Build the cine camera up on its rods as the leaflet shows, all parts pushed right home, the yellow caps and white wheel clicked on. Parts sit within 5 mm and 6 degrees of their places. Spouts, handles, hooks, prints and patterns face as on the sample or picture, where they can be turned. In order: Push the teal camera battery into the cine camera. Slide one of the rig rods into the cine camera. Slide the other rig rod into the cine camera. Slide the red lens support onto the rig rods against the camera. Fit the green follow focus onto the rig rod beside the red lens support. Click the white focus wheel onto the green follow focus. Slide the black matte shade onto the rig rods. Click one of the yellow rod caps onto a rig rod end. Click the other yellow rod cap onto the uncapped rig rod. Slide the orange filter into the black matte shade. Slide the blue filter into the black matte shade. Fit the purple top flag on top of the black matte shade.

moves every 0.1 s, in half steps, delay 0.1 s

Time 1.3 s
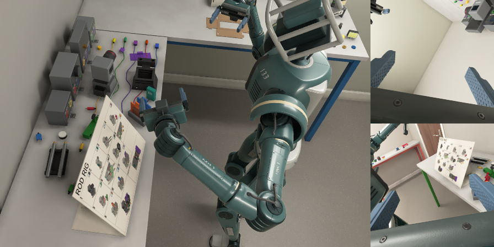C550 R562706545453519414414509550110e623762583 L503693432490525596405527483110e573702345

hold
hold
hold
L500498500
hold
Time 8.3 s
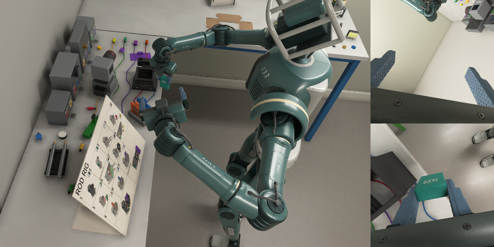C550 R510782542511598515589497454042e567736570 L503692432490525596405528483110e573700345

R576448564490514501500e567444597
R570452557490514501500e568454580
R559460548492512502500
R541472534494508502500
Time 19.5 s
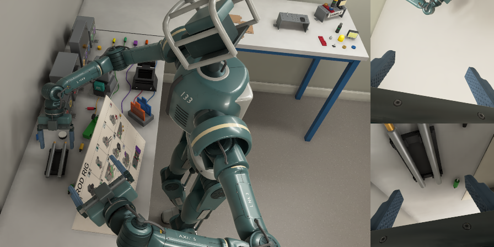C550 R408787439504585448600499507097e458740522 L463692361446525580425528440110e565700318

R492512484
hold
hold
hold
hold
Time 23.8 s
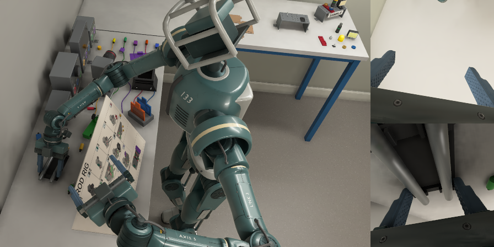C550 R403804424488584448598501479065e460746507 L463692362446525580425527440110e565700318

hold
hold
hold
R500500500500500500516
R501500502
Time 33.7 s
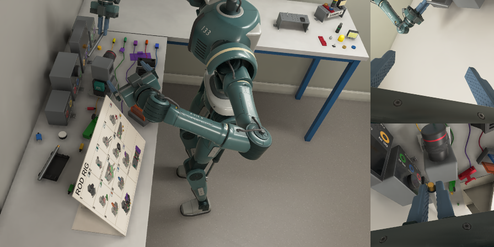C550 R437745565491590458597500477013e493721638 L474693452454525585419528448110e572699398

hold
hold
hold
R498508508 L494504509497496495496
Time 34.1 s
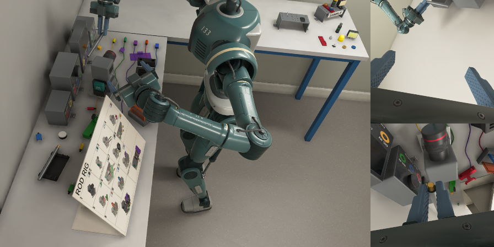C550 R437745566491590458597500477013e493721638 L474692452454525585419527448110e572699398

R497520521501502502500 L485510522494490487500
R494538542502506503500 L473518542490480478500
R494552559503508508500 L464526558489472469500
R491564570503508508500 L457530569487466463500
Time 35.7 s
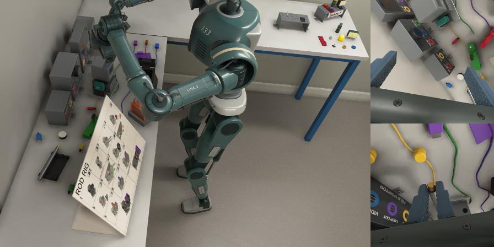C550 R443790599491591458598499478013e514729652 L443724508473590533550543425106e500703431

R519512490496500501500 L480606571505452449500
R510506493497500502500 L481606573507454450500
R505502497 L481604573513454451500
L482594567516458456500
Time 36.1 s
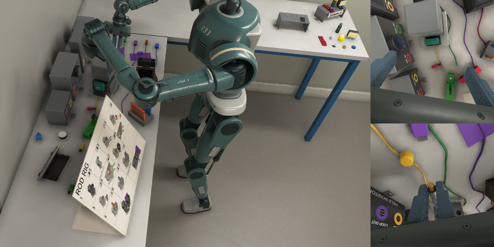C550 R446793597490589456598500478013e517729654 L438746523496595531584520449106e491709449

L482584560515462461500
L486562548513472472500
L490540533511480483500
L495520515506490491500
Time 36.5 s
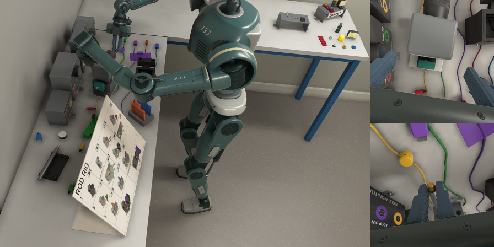C550 R446793597490589456598500478013e518729654 L435762535511591541596501473106e488718464

hold
L498500501
hold
hold
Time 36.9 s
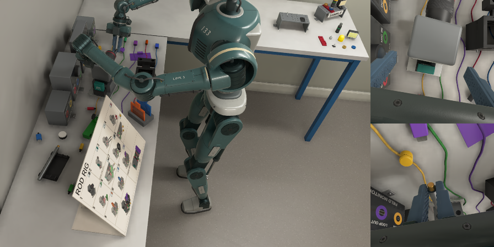C550 R446793597490589456598500478013e518729654 L435764536512590543597499475106e488719467

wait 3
R499500498
hold
hold
L502508503
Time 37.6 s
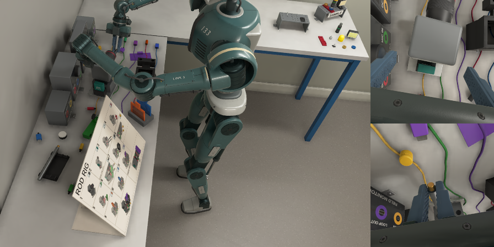C550 R446793596490589456598500478013e517729654 L435764536512590543597499475106e488719467

L503518508
L504532517498500501500
L504544521
L505552526
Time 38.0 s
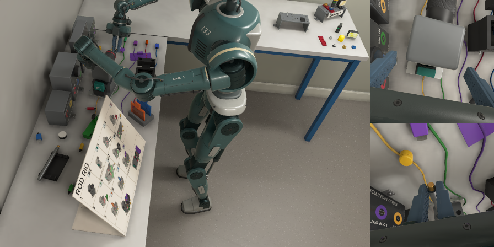C550 R446793596490589456598500478013e517729654 L435768538511590542597499475106e488721468

L506554527
L507552524
L505544523
L503532515
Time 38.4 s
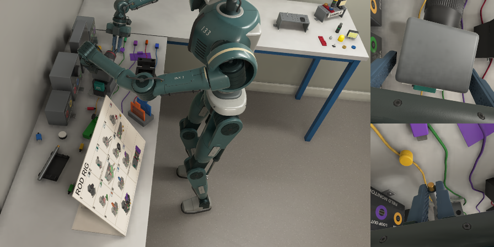C550 R446793596490589456598500478013e517729654 L437779543511590542597499475106e489726473

L502516511
L502508503
hold
hold
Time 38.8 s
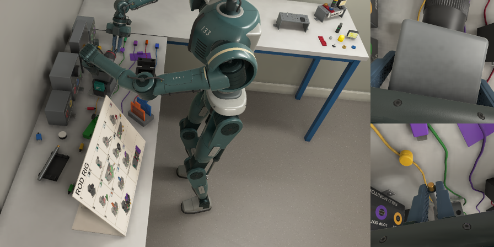C550 R446793596490589456598500478013e517729654 L437783545511590542597500475106e490727475

L500498500500500500463
hold
hold
hold
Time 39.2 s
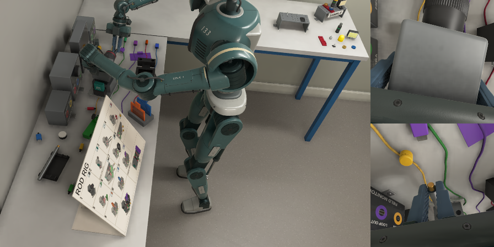C550 R446793596490589456598500478013e517729654 L437782545511590542597500475092e490727475

hold
hold
L500500500500500500500
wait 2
R493506497 L500502500
R486514493
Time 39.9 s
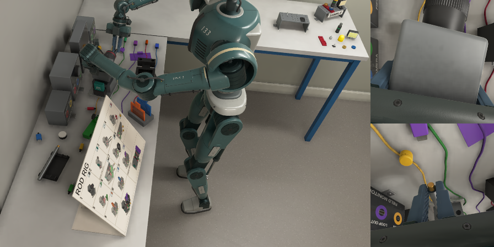C550 R446793596490589456598500478013e517729654 L437782545511590542597500475082e490727475

R481518486 L500504500
R479516483500502500500 L500506500
R483510478 L500508500
R490504478
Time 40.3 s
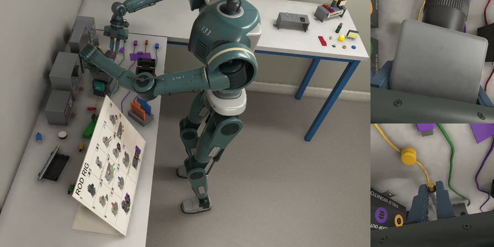C550 R443796594490589456598500478013e514732651 L437782545511590542597500475082e490727475

R495500482 L500510500
R496500486
hold
hold
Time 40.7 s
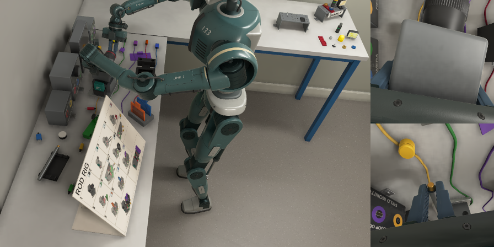C550 R442796591490589456597500478013e513733649 L437782545511590542597500475082e490727475

hold
R496502486
R493500478 L500512500
R491500468
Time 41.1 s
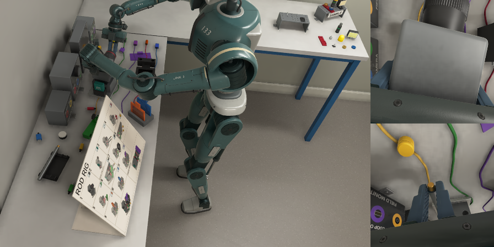C550 R442796590490589456597500478013e512734649 L437782545511590542597500475082e490727475

R489500462
R489502457
R489502457
R489500462
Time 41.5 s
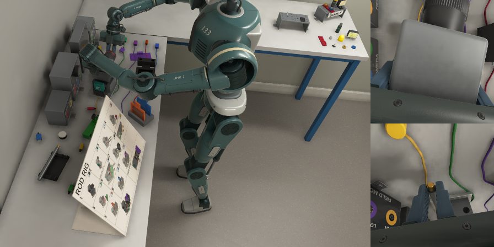C550 R440796583490589456597500478013e509736646 L437782545511590542597500475082e490727475

R492500467
R492500474
R494500480
hold
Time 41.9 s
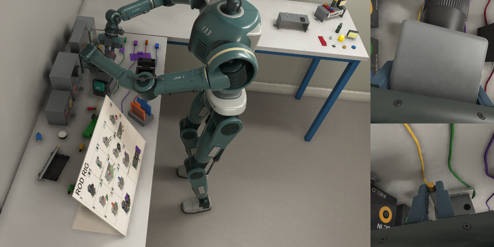C550 R439796579490590457597500478013e507737643 L437782545511590542597500475082e490727475

hold
R498500494498500501500
R500500500500500500513
R501500502
R499500503 L500512500
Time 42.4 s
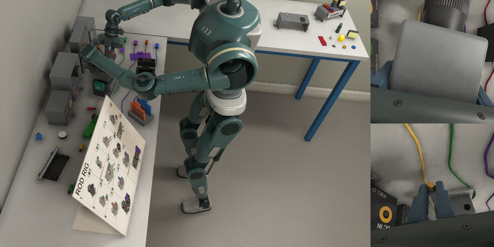C550 R439796579490590457597500478016e506737643 L437782545511590542597500475082e490727475

hold
hold
hold
hold
hold
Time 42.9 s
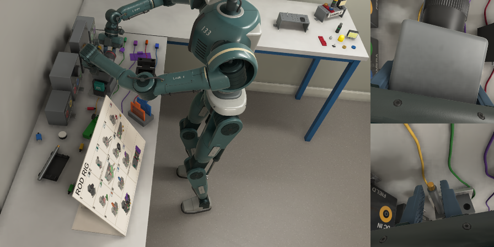C550 R439796579490590457597500478026e507737643 L437782545511590542597500475082e490727475

R498502501
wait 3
L500506500
L500500500500500500524
hold
R500500500
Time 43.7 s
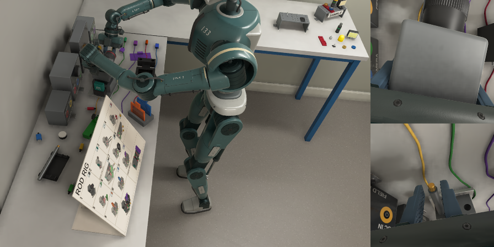C550 R439796579490590457597500478026e507737643 L437782545511590542597500475087e490727475

hold
hold
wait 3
L499492498
L497482492
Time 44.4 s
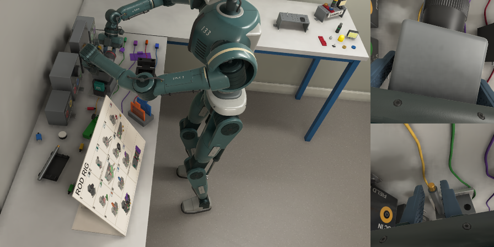C550 R439796579490590457597500478026e507737643 L437782545511590542597500475106e490727475

L496468483
L493456476
R501494504 L493442471
R503482508 L498432468
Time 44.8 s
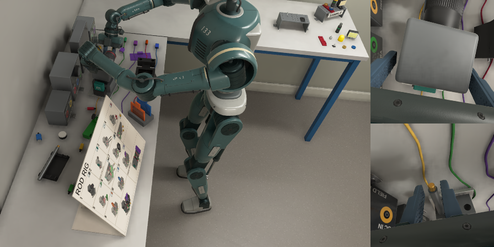C550 R439796579490590457597500478026e507737643 L436776542511590542597500475106e489725472

R506462513 L511424466504502495500
R509442513501500497500 L527420465506502491500
R517420511502502496500 L549416465508502487500
R522402500501504494500 L569414467507504486500
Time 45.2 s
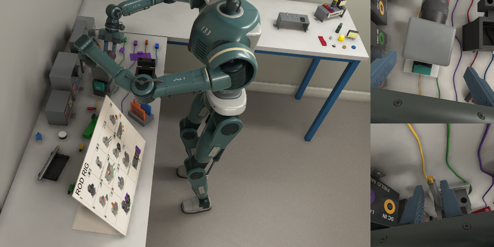C550 R440789582491590457597499477026e508734646 L438761535513589544597498475106e489719463

R522396483503504493500 L581412463507504488500
R517402460503502493500 L586414463503502493500
R504422430503500498500 L586418460496500501500
R492446407503498501500 L585422461493498507500
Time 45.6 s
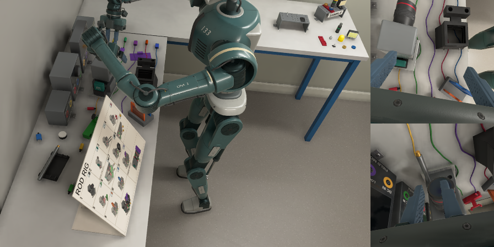C550 R444768579493591459597496475026e506727648 L454743528520586548596492474106e492716448

R480470386503496505500 L575432465493498512500
R471482373503496508500 L563444468493498512500
R470488367501494509500 L545460477496498508500
R471492368500496507500 L529474486497498507500
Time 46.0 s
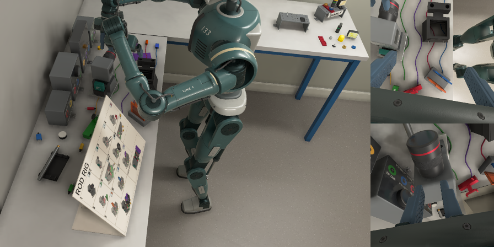C550 R440760556491592461597500477026e492728633 L470729521513589544597498476106e497710436

R474504381498500504500 L513488494
R478520394494504502500
R480534415492506498500
R480540427491508497500
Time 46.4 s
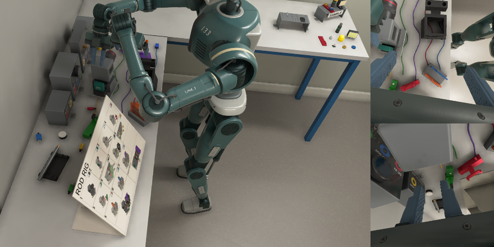C550 R435761531488591460597503477026e481730613 L473725518510590543597501477106e498707434

R477538436493504497500
R473530437496498498500
R470518440500494500500
R473512448501494502500
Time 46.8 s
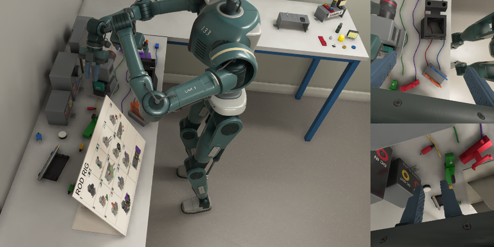C550 R430768516490589456597499475026e479732600 L473725519510590543597501476106e498708434

R480506463502496503500
R487504477
R493502490500498500500
R498500497
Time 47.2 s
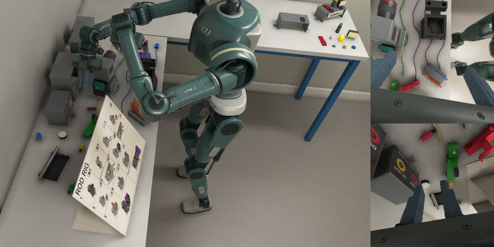C550 R426770508490590457598500478026e477730590 L473725519510590543597501476106e498708434

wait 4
R500500500
hold
hold
B501501500
B503505500
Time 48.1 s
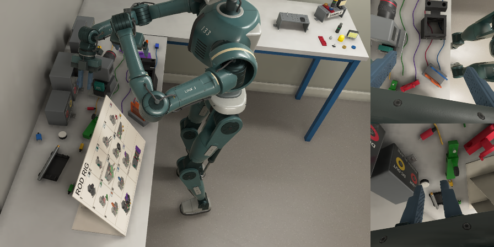C550 R425770508491590457598500479026e477730589 L473725519510590543597501476106e498708434

B506511500
B510518500
B513523499
B516528499
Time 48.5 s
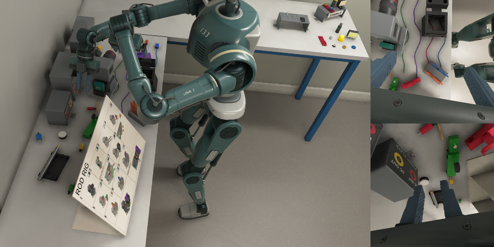C550 R424770504491590457598500479026e476730585 L472725515510590543597501476106e496708429

B518531499
B520534500
B521536499
B521537499
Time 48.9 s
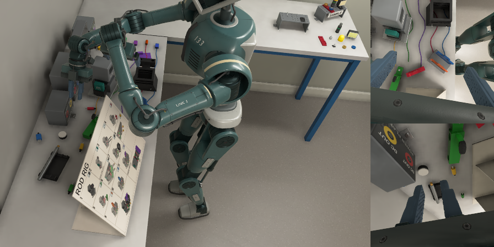C550 R418770490491590457598500479026e470730572 L466725501510590543597501476106e490708416

B521537499
B521536500
B520534499
B518531499
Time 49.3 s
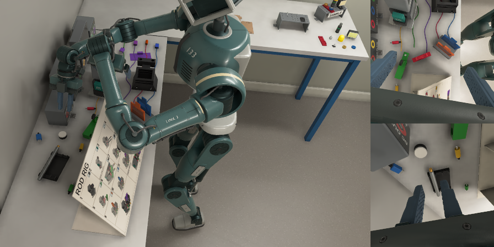C550 R411770474491590457598500479026e463730556 L459725485510590543597501476106e483708400

L501500502 B515527499
B512522500
B510517500
B507511500
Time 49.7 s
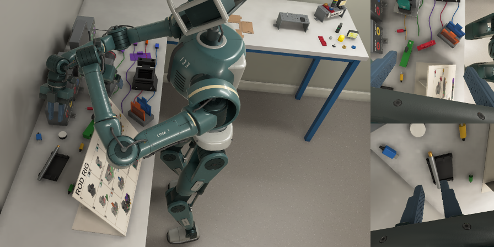C550 R405770462491590457598500479026e458730543 L453725473510590543597501476106e478708388

hold
hold
hold
hold
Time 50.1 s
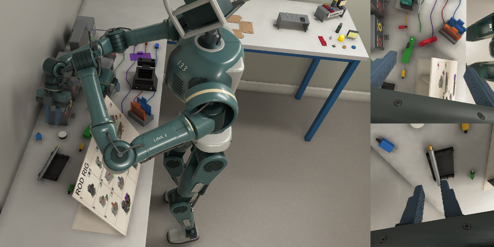C550 R404770459491590457598500479026e456730540 L452725470510590543597500476106e476708385

R499500498
hold
hold
hold
hold
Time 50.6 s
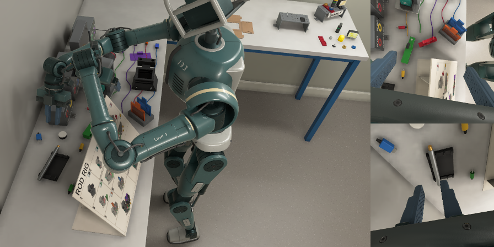C550 R404770459490590457598500479026e456730540 L452725470510590543597501476106e476708385

E506500
E525500
E557500
E591500
E619499
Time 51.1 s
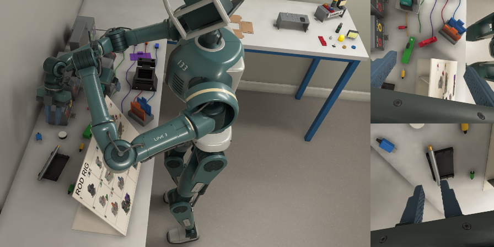C550 R404770459490590457598500479026e456730540 L452725470510590543597501476106e476708385

E634499
E633498
E615499
E583499
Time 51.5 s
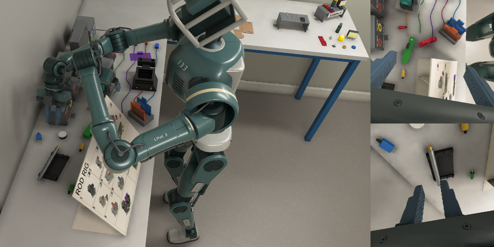C550 R404770459490590457598500479026e456730540 L452725470510590543597501476106e476708385

hold
hold
hold
hold
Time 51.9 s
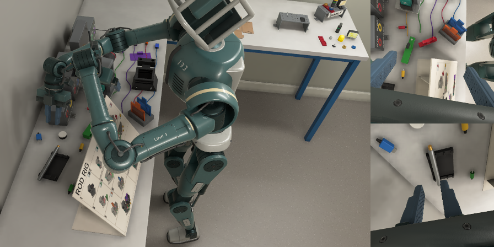C550 R404770459490590457598500479026e456730540 L452725470510590543597501476106e476708385

hold
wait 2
R500512500500500500506
R503526499
R505550497
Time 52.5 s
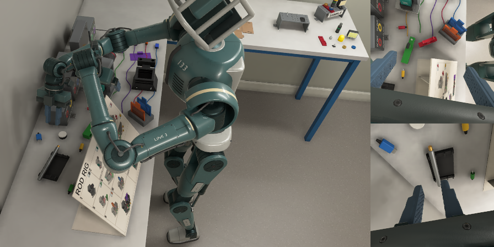C550 R404771459490590457598500479032e456730540 L452725470510590543597501476106e476708385

R506568494
R506580494
R506576494
R505560497499500502500
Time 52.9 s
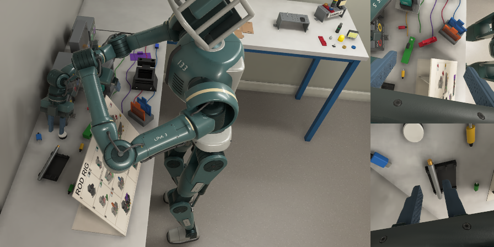C550 R405785458491590457598500479032e459736539 L452725470510590543597501476106e476708385

R503538499
R500518500
hold
hold
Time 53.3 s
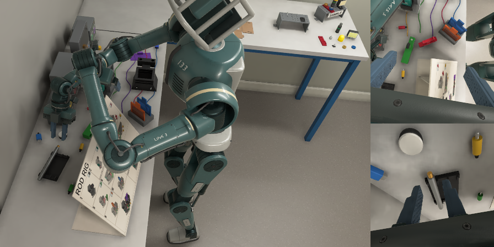C550 R406792458490590457598501479032e461739538 L452725470510590543597501476106e476708385

hold
R499506497
R496514492
R495528484
R494536479
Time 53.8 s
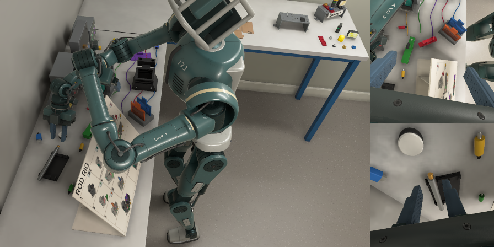C550 R405794457490590457598501479032e461739537 L452725470510590543597501476106e476708385

R494540479
R495536482
R498526487
R498514493
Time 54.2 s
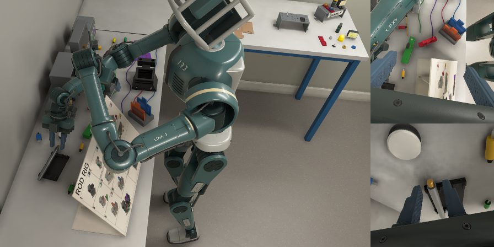C550 R404802452490590457598501479032e462740528 L452725470510590543597501476106e476708385

R498506499
hold
R500500500
R500500500500500500468
hold
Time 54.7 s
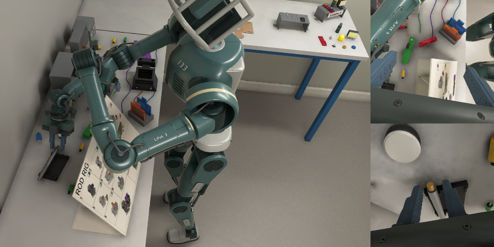C550 R404803452490590457598501479032e462741528 L452725470510590543597501476106e476708385

hold
hold
hold
hold
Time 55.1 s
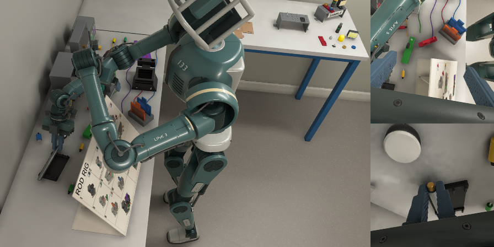C550 R404803452490590457598501479013e462741528 L452725470510590543597501476106e476708385

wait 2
R500494500
R502484501
R510468507497502503500
R524454516494504505500
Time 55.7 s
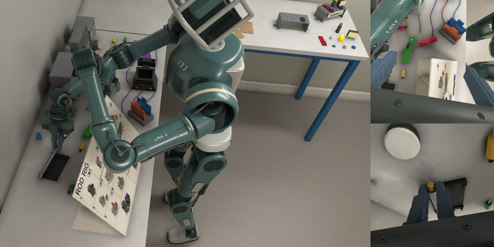C550 R404801452490590457598501479013e462740528 L452725470510590543597501476106e476708385

R544434528
R556418536497502501500
R557414539500500500500
R552420535503496497500
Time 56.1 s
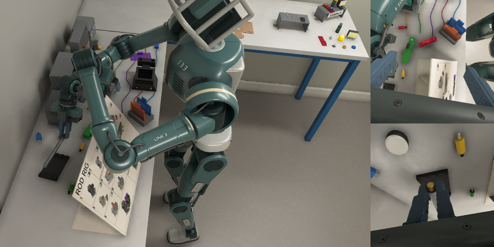C550 R415785459486588455597503476013e462741548 L452725470510590543597501476106e476708385

R537438524504496495500
R522458515504496495500
R510480507
hold
